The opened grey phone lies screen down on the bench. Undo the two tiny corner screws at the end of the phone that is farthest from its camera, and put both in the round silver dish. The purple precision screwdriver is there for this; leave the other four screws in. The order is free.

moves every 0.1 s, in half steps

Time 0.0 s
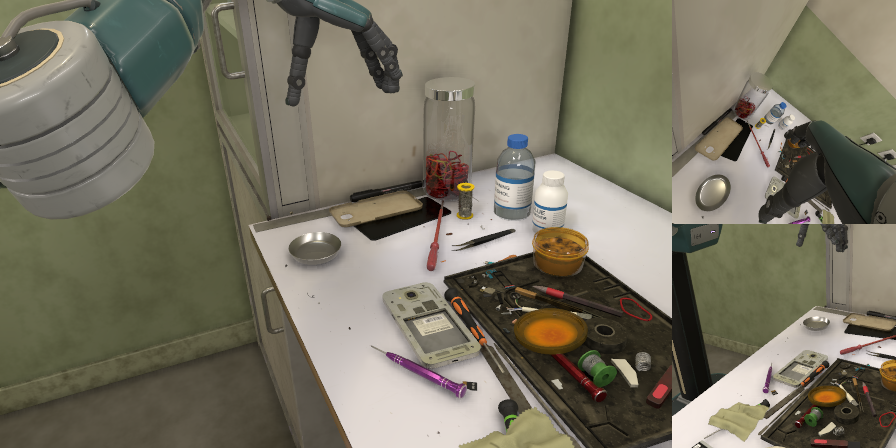C529 R499551421499600500594501534096t515488623i521606624m504606625r487607622l472604602e455527337

R497498502
Rm500498500
Ri498500500m500481499r500489501l500498501
Ri496500500m500456485r500458494l502476507
Ri495500500m502446462r502437467l506446496
Rm502461457r503451448l507440467
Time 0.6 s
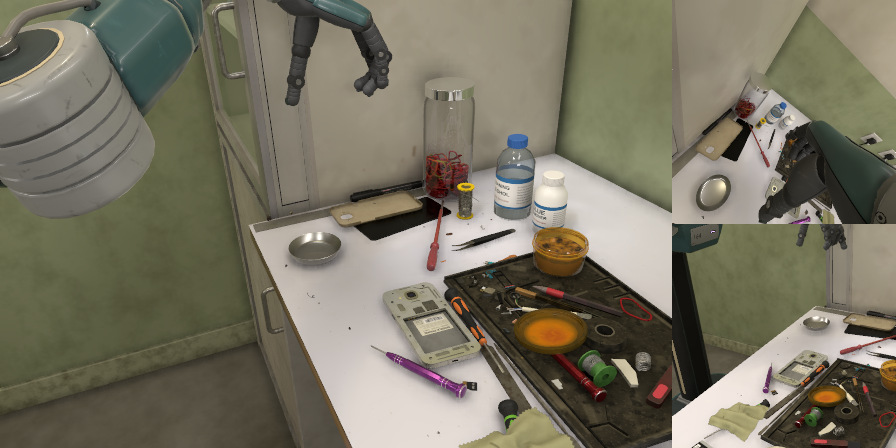C529 R499551422499600500594501534080t515488623i517606624m504559607r488560612l474574609e455527337

Ri498500500m502484471l505464455
Rl501491466
Rm500499494l500501485
Ri500499500m500500495r500501495
R501504490t500506501i500494501
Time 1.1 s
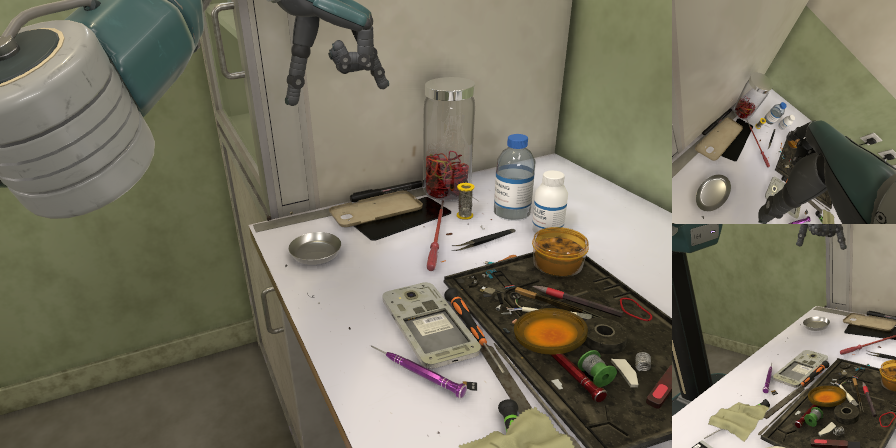C529 R499551422499600500594501534071t515488623i515605624m506543576r490539569l479539561e455527337

R507512474t500511501i500489501
R517522449t500512501i500486498
R524530429t500511499i500486492
R528536416t500511493i500487484
R528538414t500513484i501489486
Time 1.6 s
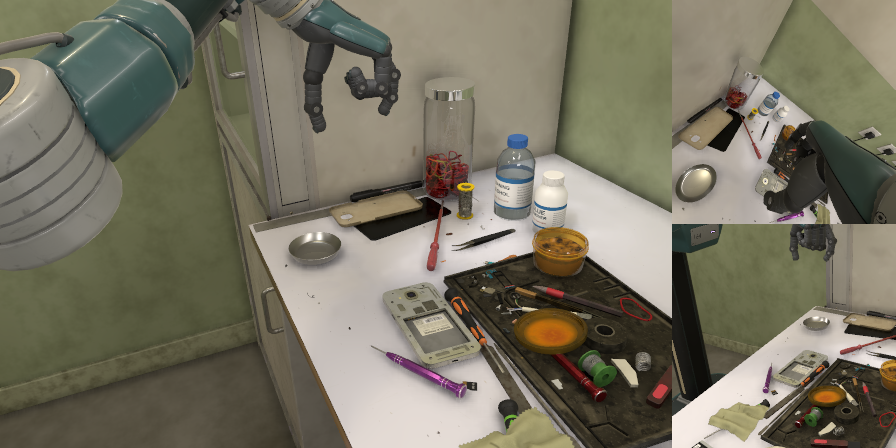C529 R504557408499600500594501534042t515506623i515582616m506543574r490540566l479539560e451531326

R529538415t500510485i501490492
R528538416t500508490i501490498
R524532426t501510496i500494500
R518526442t502509498i501495500
R511514465t501504499i500499499l500501499
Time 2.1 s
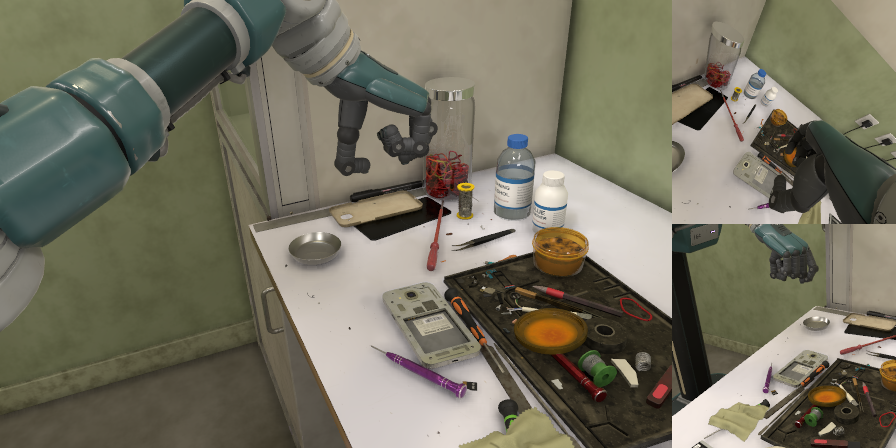C529 R511565388499600500594501534018t517523607i517569608m506543574r490540566l479539560e443535313

R503506486t500501499i501495498m500500499r500500498l500501498
Rt499497500i500497500m500500501r500501500l501500500
Rt500503500m500500501r500500501l500500501
Rr500500501l500500501
Rt501504500
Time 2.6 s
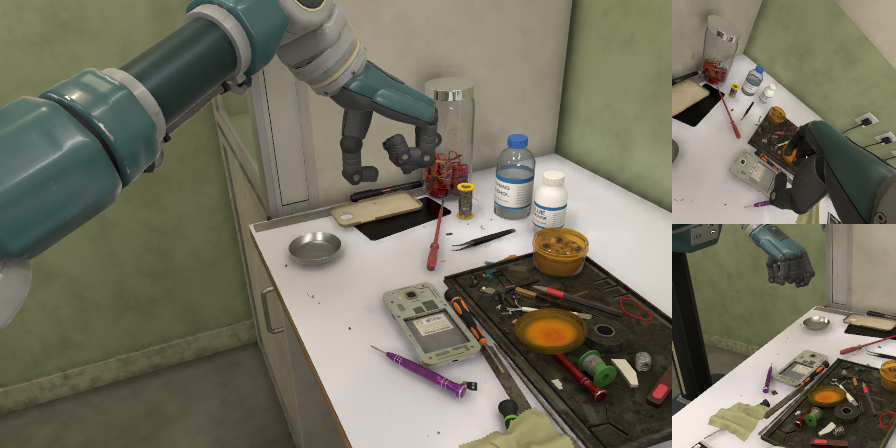C529 R512566386499600500594501534014t517526606i517566608m506543575r490540566l479539560e443535311

Rt501503499i501496498m500500499r500500499l500500499
Rt501507497i502491496m500500497r500500497l500500497
R497496502t500501500i500499500m500501500r499500500l501500500
Ri499504502m500500501r500500501
hold
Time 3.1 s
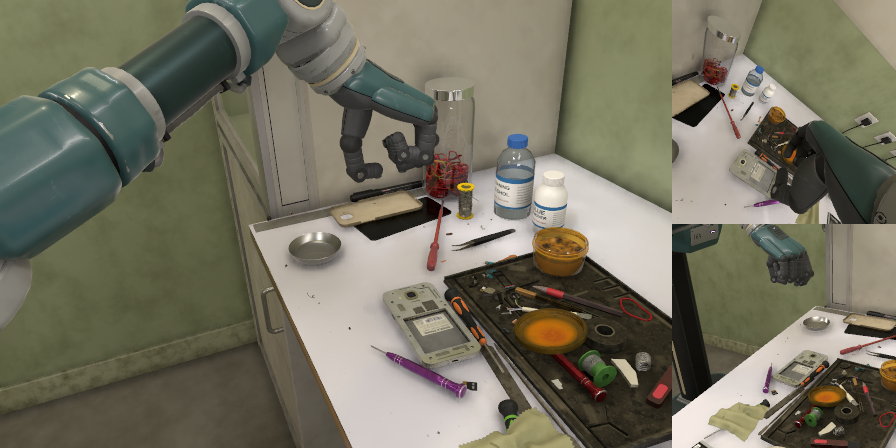C529 R512566387499600500594501534009t517530606i518563607m506544574r490540566l479539559e443535312

hold
hold
hold
R495500503
R493502507506500501500
R488504515511502507500
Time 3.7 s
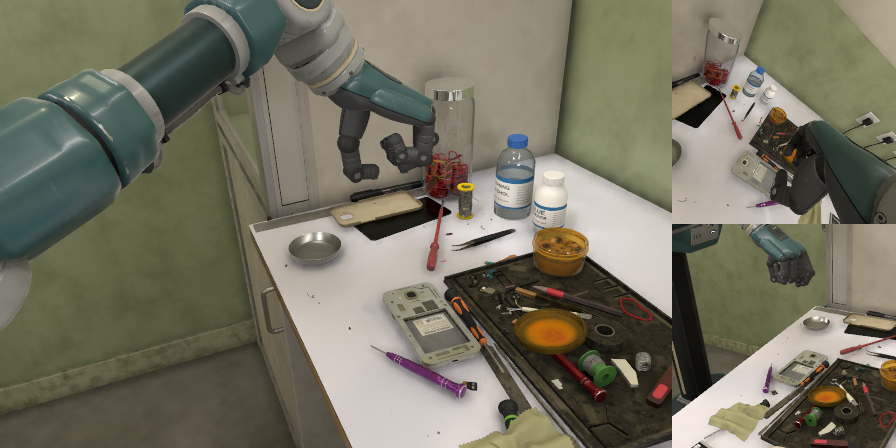C529 R511567387498600502594501534011t517529606i518565608m506543574r490540566l479539560e443535311

R485506521516504511500
R480508529521504515500e499502498
R477510535528506518500e498500497
R473508540534508524500
R469504545539510528500
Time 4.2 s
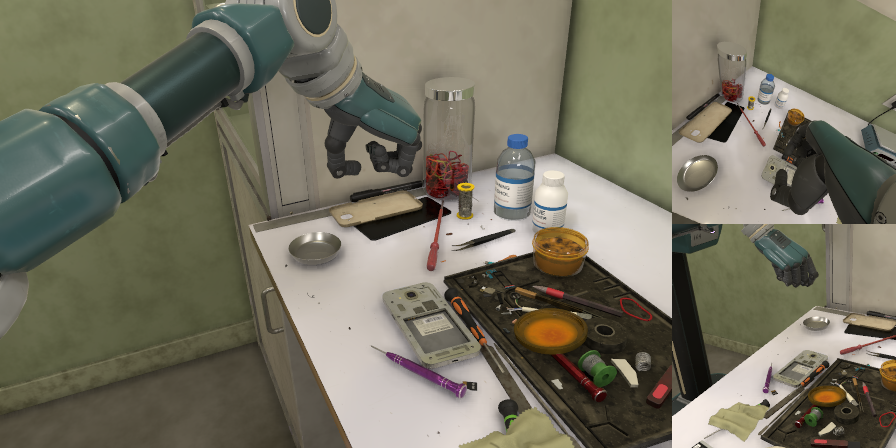C529 R505569397483595525595509530011t517529606i518565608m506543574r490540566l479539560e442536311

R467500549544514532500e493514493
R466496552548516536500e492512491
R466488555553520542500e493512493
R469482555556522548500e493516493
R475470551557526554500e494514494
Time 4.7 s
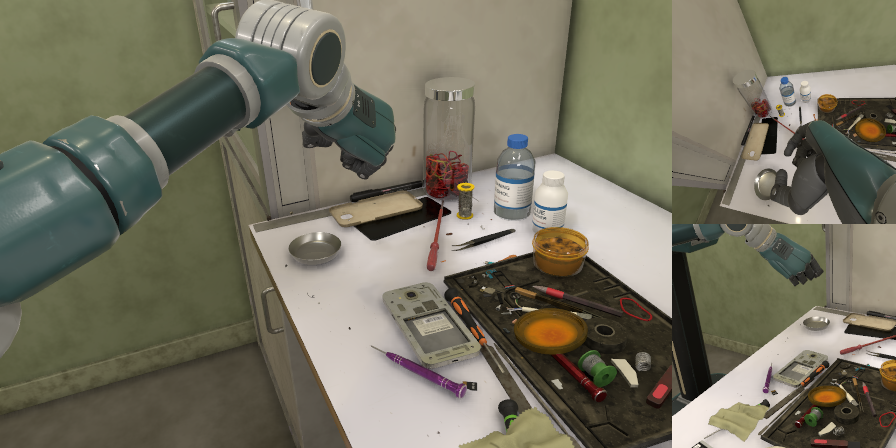C529 R497565411462564566592532522011t517529606i518565608m506543574r490540566l479539560e441539310

R481464545559530560500e494516494
R491454539562532565500e494514494
R502452529564536571500e489520490
R518446517565538577500e490518492
R532450506565540582500e491520494
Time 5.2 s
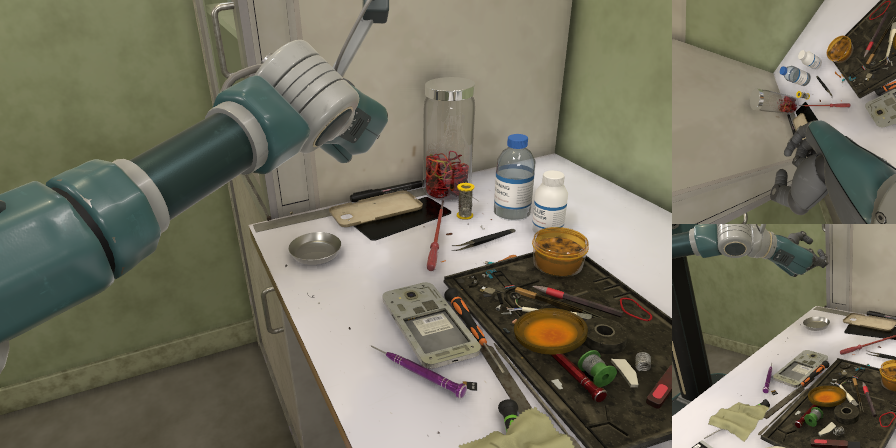C529 R498551420470495595567570525011t517529606i518565608m506543574r490540566l479539560e439543308

R547456492566544586500e490518492
R559466477565544592500e490518492
R569478464565546596500e486520490
R580496450566546598500e487520491
R581516437564548599500e487520491
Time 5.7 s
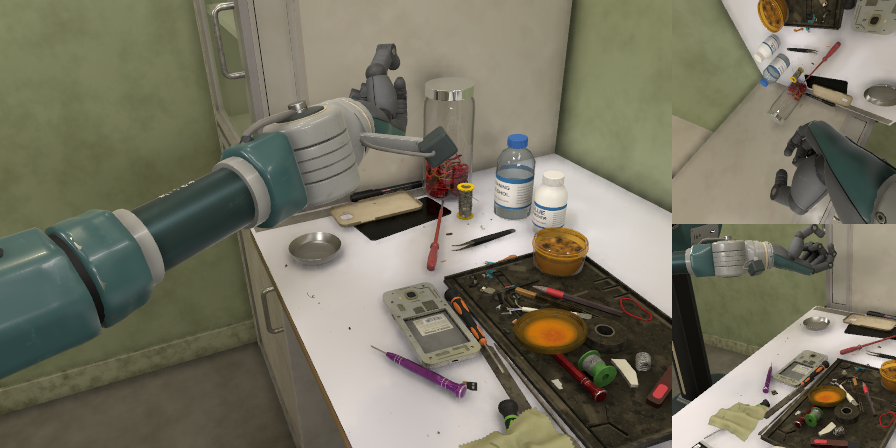C529 R518543411536444575515583554011t517529606i518565608m506543574r490540566l479539560e437547306

R582540427566548601500e487518491
R575562420564548602500
R566584416564548602500
R549600417564548602500
R533612418563550600500
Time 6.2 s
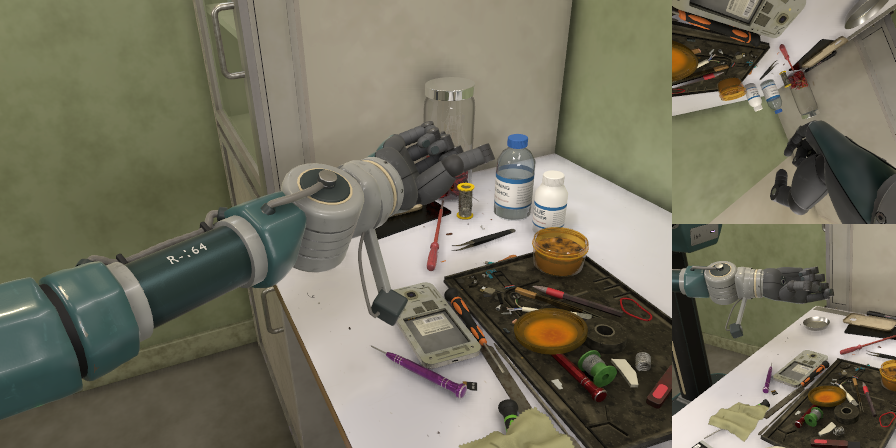C529 R538564388596481521488540591011t517529606i518565608m506543574r490540566l479539560e433551303

R518616420558552596500
R506614423555552591500e491510494
R498600428550554584500e492510495
R494580430544554578500e497506499
R493554436539552570500
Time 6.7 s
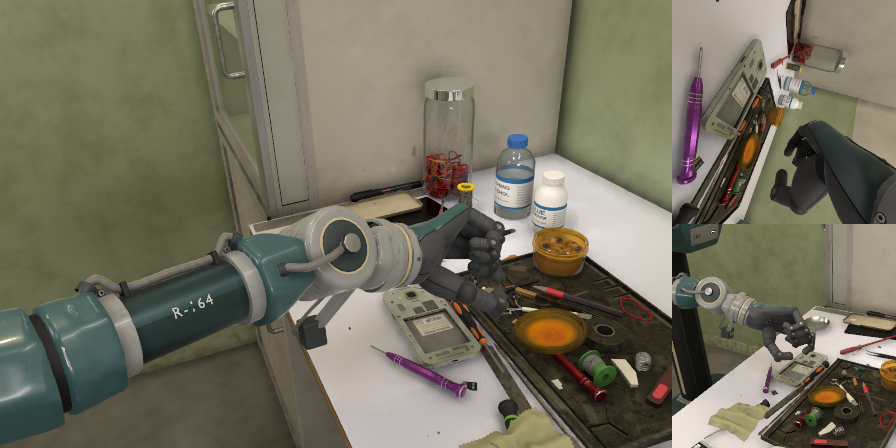C529 R539592367583553483522498598011t517529606i518565608m506543574r490540566l479539560e431553302

R491536444533546564500
R486520455529542557500
R480508465527536554500
R474502474527532551500
R472494485527526547500
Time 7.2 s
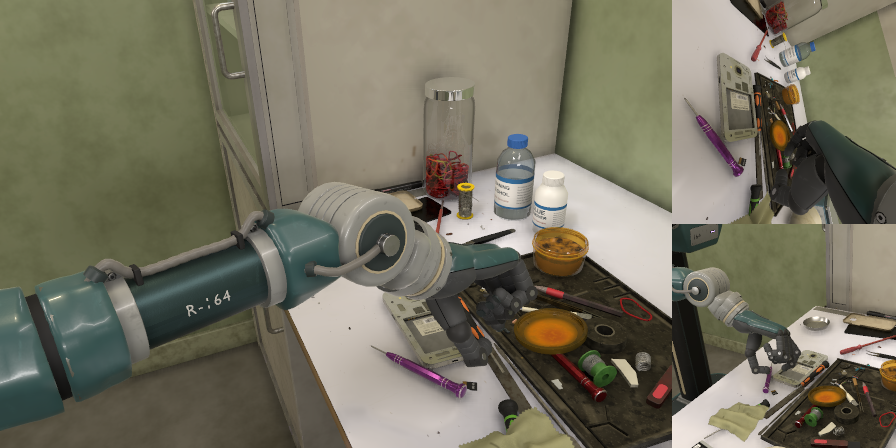C529 R533598357541589480555493583011t517529606i518565608m506543574r490540566l479539560e432550302

R468492494525520543500
R468486499522516538500
R469484503520512535500
R473484505518508529500
R474484507515506524500
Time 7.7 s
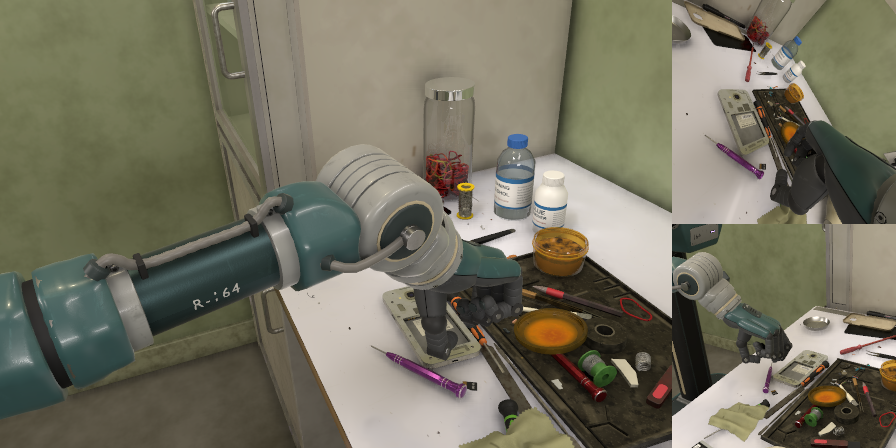C529 R525596357510599494566498575011t517529606i518565608m506543574r490540566l479539560e433548303

R480486506512506519500
R484488505510504515500
R489492505506502510500
R492494503
R496496500501500502500
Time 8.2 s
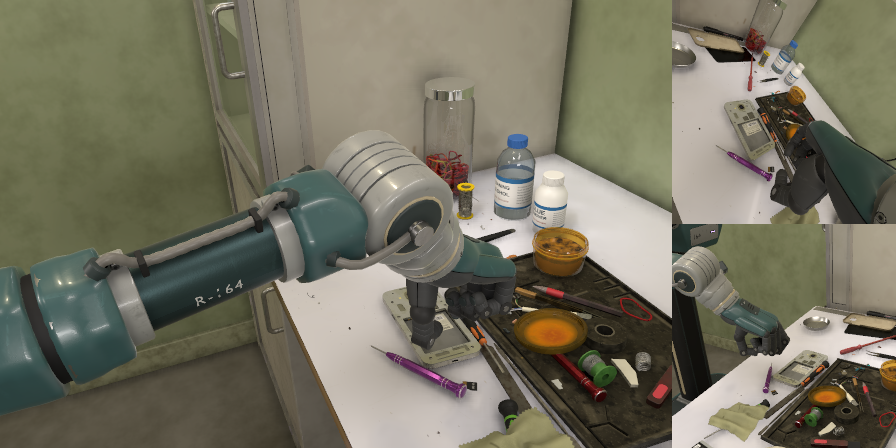C529 R522594358500600500568500574011t517529606i518565608m506543574r490540566l479539560e434548303

hold
hold
hold
R497510502t500498501i500502500
R497522502
R497538502t500498500
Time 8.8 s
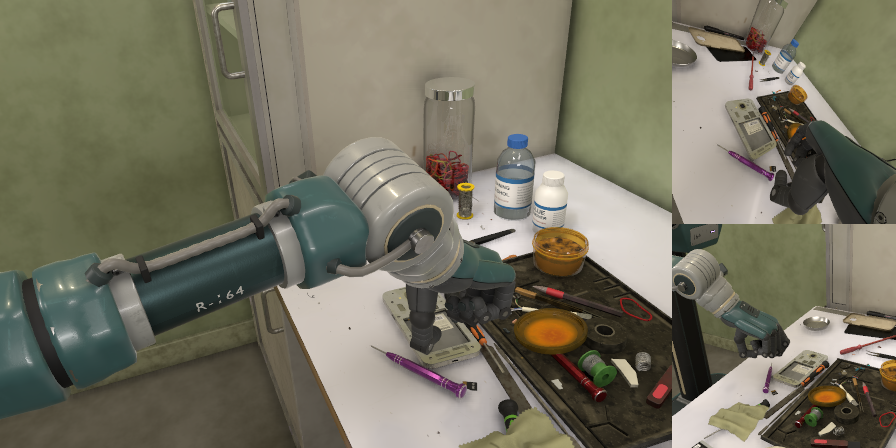C529 R522596358500600500568500574013t517527607i518567608m506543574r490540566l479539560e434549303

R497546502
R495554503
R495552503
R497542502
R497530502
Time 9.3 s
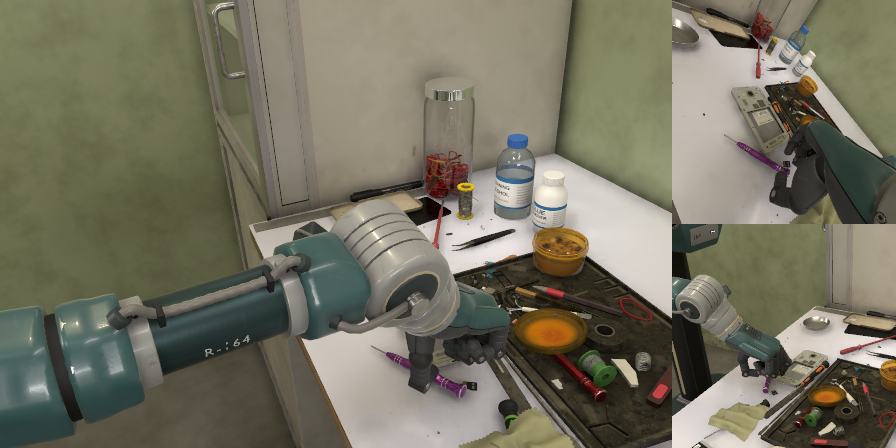C529 R521608358500600500568500574014t517526606i518567608m506543574r490540566l479539560e433553304

R497516502
hold
R498498501
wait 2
R499506503
R498514504
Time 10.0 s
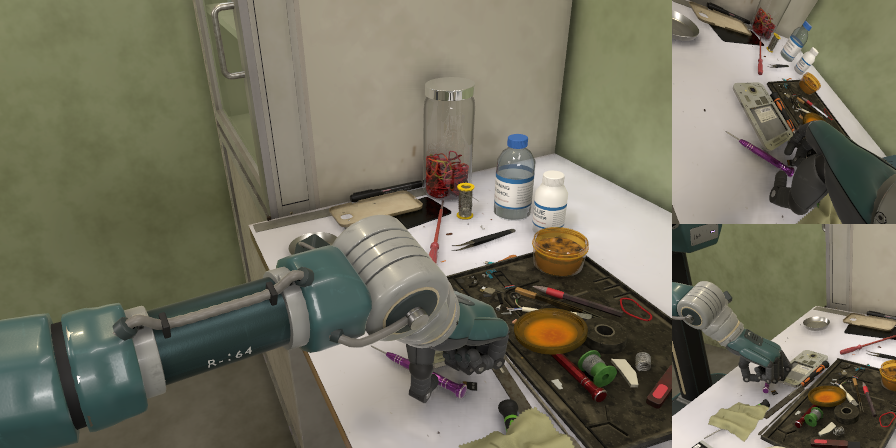C529 R521611359500600500567500574014t517526606i518567608m506543574r490540566l479539560e433554305

R498516504
R498512501
R498508501
R498506501
hold
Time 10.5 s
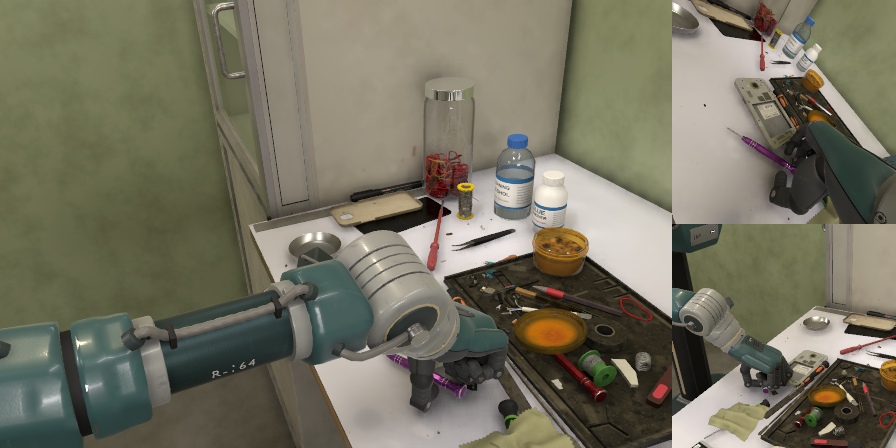C529 R522614359500600500568500574014t517526606i518567608m506543574r490540566l479539560e434555305

hold
hold
R497504502i499501500
R497506502
R497506502
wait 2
R497502502t500505501i500496501
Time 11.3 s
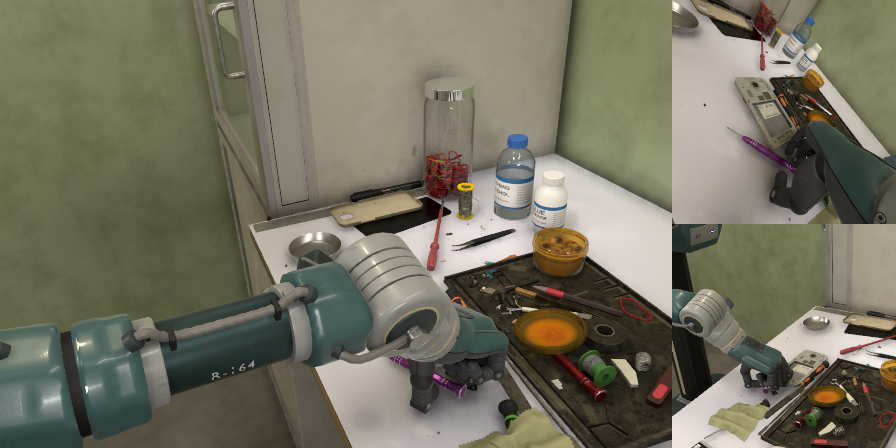C529 R522615359500600501568500574014t517526606i517567607m506543574r490540566l479539560e434556305

R497500502
Ri500496500
Ri500495500
Rt500501500
Rt500502500i500495501
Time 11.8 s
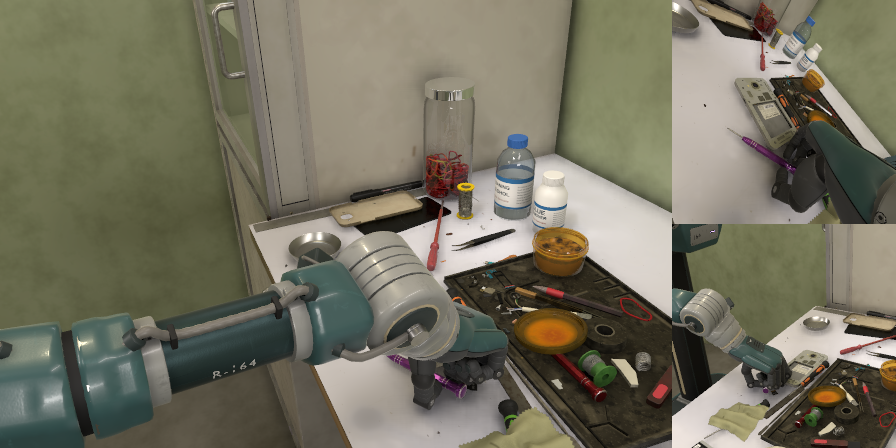C529 R522614359500600500568500574005t517531607i518561607m506543574r490540566l479539560e434555305

Rt500503500i500495501
Rt500503500
Rt501503500i501495500
Rt500499500i500499500
Rt500501498i500498498m500500499r500500499l500500499
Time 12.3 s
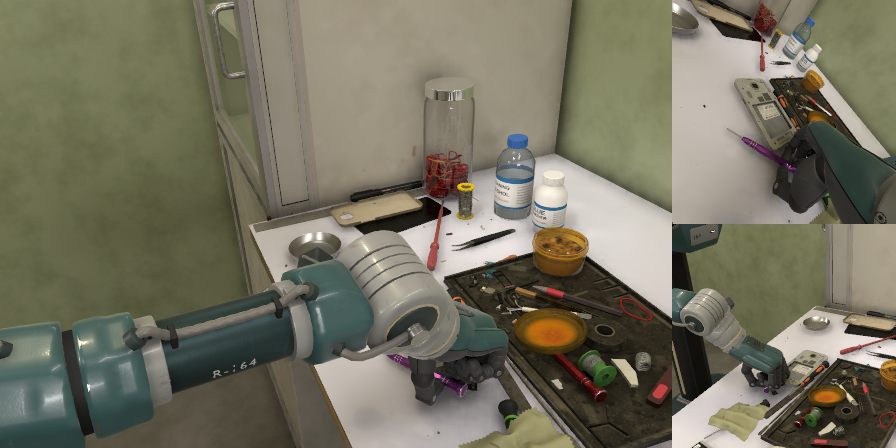C529 R522614359500600501568500574001t517534607i519556608m506543574r490540566l479539560e434555305

Rt501504497i501496497m500500497r500500497l500500497
R497500499
R497496499i501496499m500500497r500500497l501500497
R497490499m500500497r500500497
R498484501m500500497r500500497l501500498
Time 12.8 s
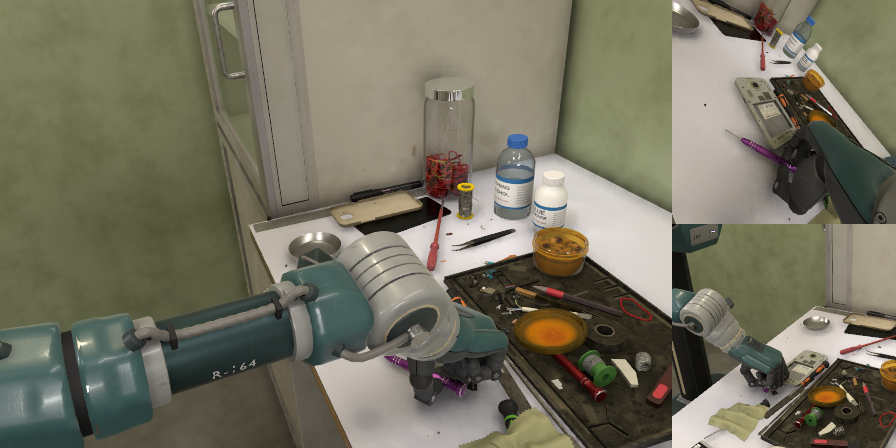C529 R521614359500600500567500574000t518535605i519555607m506543570r490540562l479539556e434555305

R498476501t500504499m500500497r500500497l500500498
R497472502
R497468502i500496498m500500497r500501497l500500498
R498468501
R498472501
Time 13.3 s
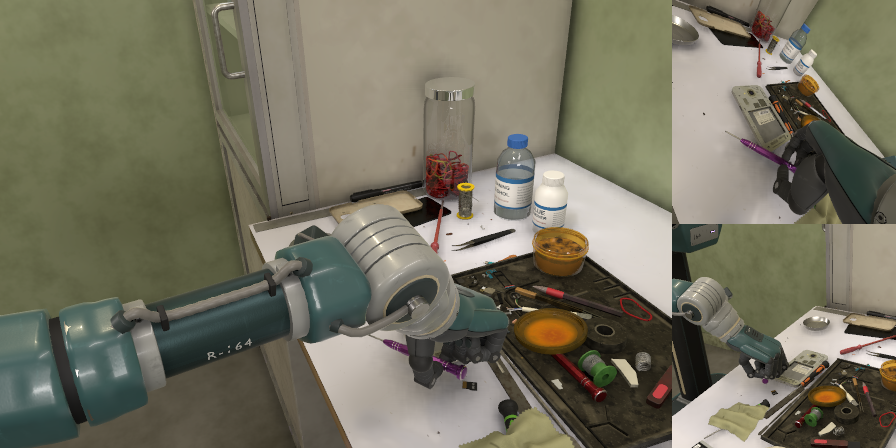C529 R521608359500600500567500574000t517535606i519555608m506543565r491541558l479539553e433553304

Rm500501498r499501499l500501499
R496494500
hold
Rm500501499r500501499l500501499
R498498504
R489496516499508498500
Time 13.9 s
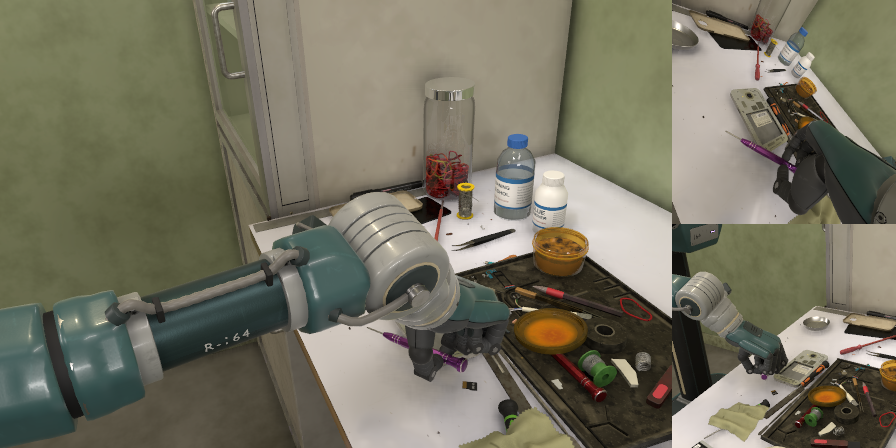C529 R521606359500600500568500574000t517535606i519555608m506545563r490542556l478541551e433553304

R475492535497522499500
R457490555497536499500
R447486573497548499500e491506494
R438486586499556498500e504518510
R434488594499560498500
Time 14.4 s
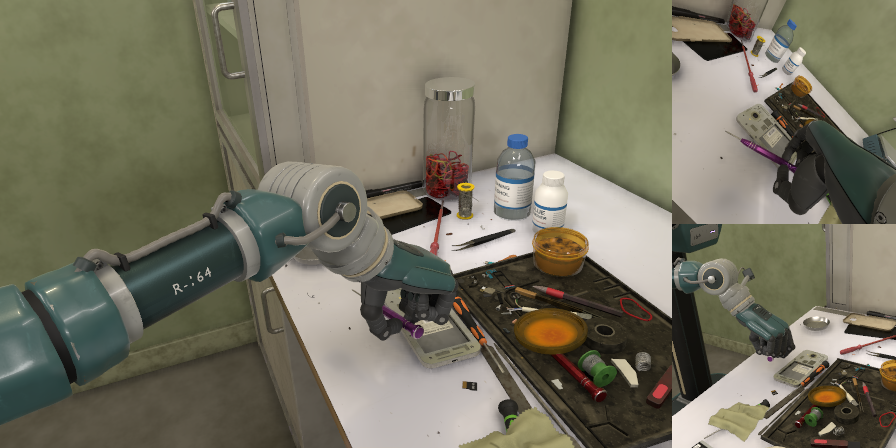C529 R511604373500600498587501549000t517535606i519555608m506545563r490542556l478541551e432553303

R432490595497564499500
R431494597497564499500
R432496599497566499500
R430502599497566499500e554536608
R430506599497564499500e552532623
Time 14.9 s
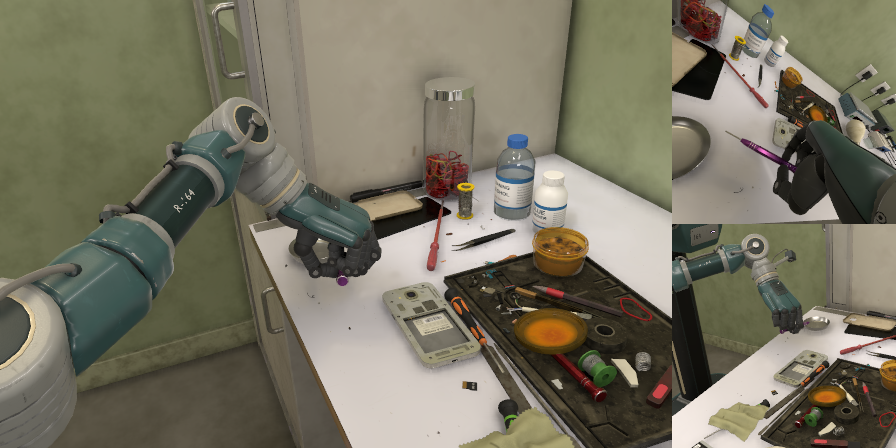C529 R494603397500600497600500496000t517535606i519555608m506545563r490542556l478541551e442563321

R430508599496564500500e542536639
R436508590497558502500e527540634
R448506575497546502500e528500605
R468506546497530502500e529464562
R486502518498514501500e520462525
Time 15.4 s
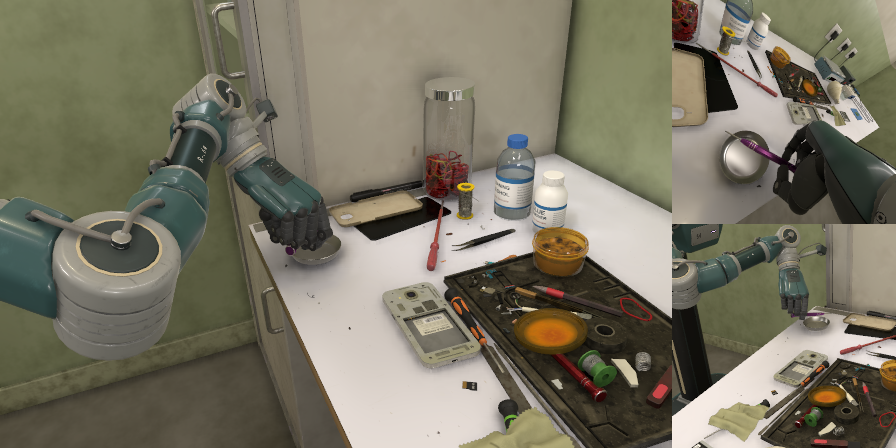C529 R481604417498600495589499454000t517535606i519555608m506545563r490542556l478541551e451565349

R495500503
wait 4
R498500501
hold
R498500501
hold
hold
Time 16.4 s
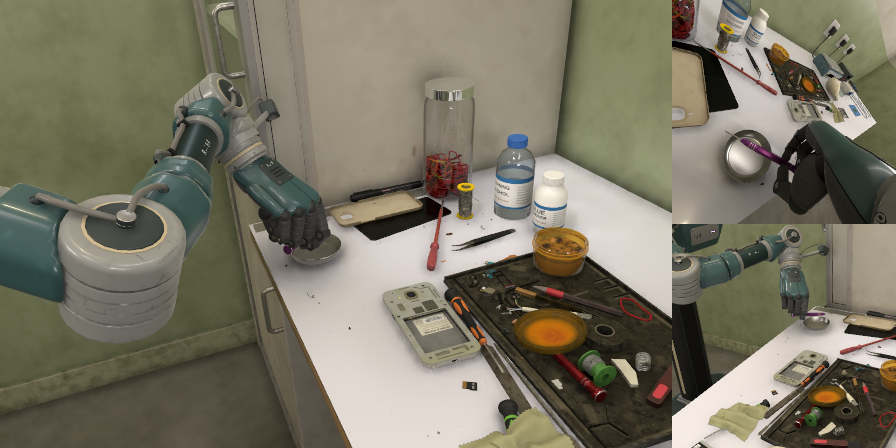C529 R480605417497600495588500452000t517535606i519555608m506545563r490542556l478541551e452563349

R499506503
R500514504e503494501
R500520504e504490500
R501516502e504488500
R500514500e502496499
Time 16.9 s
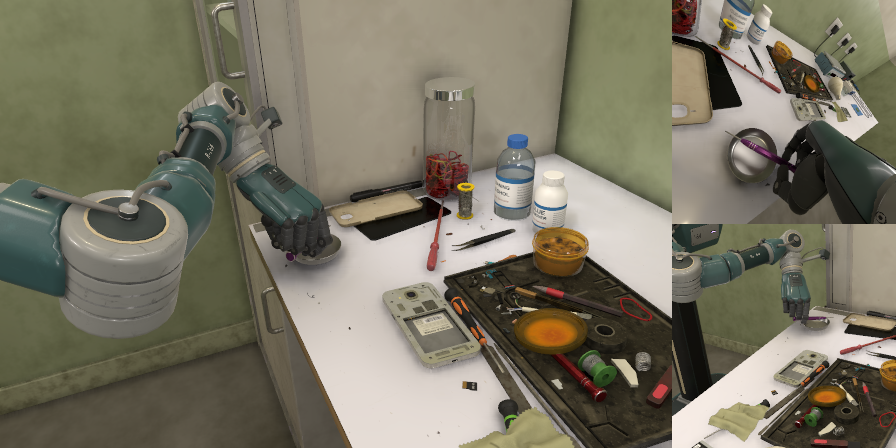C529 R481608417497600495588500453000t517535606i519555608m506545563r490542556l478541551e452562350

R498508501
R498506501
R498504501
hold
hold
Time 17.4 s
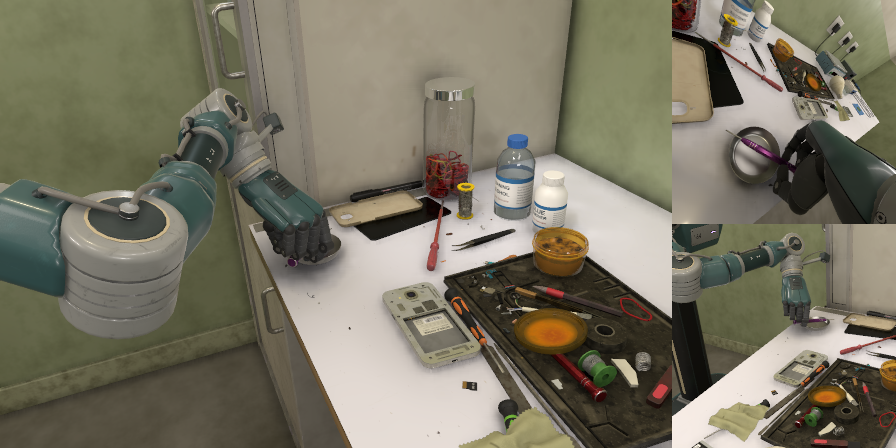C529 R481610417497600495588500452000t517535606i519555608m506545563r490542556l478541551e452562349

hold
hold
hold
R497498499
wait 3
R498502501
R498504501
hold
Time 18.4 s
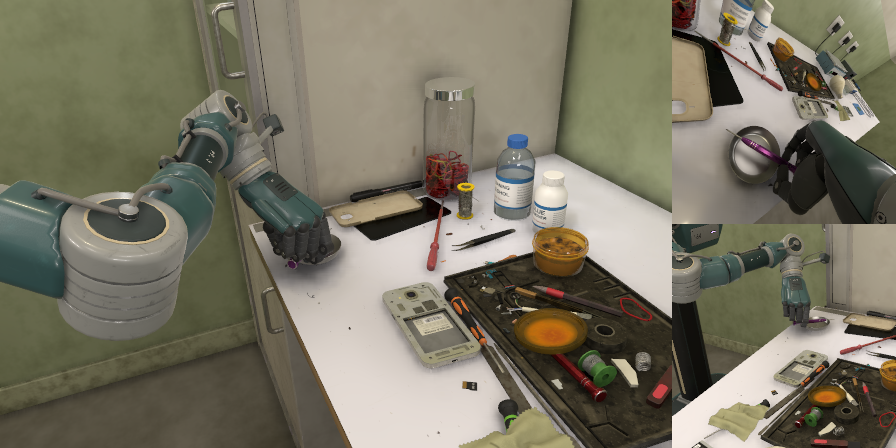C529 R481611417497600495588500452000t517535606i519555608m506545563r490542556l478541551e452562349

hold
hold
Rt500502499i500498499
Rt499500500i500499500
Rt500499500i500501500
Rt500498500i500502500
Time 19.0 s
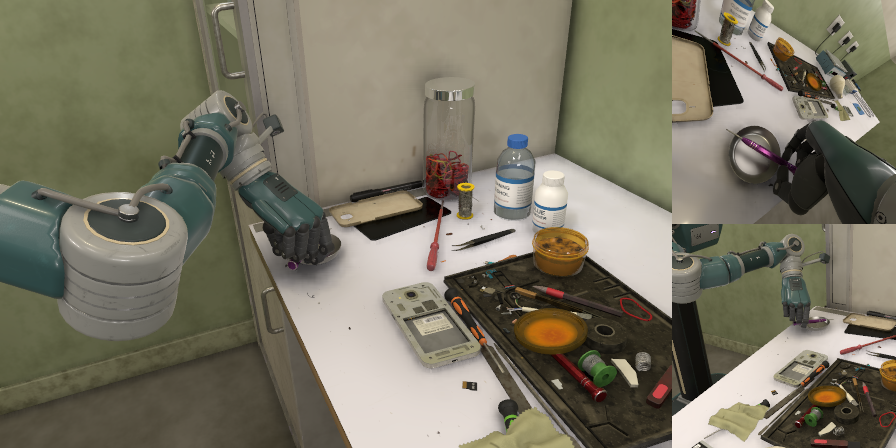C529 R481611417497600495588500452002t517534606i519557608m506545563r490542556l478541551e452562349

Rt501497500i500502500
Rt500497500i499503500
Rt500499500i499504500m500499503r500499502l500499501
Rt500501500m500499506r500497503l501497503
Rm500500506r500499506l500499505
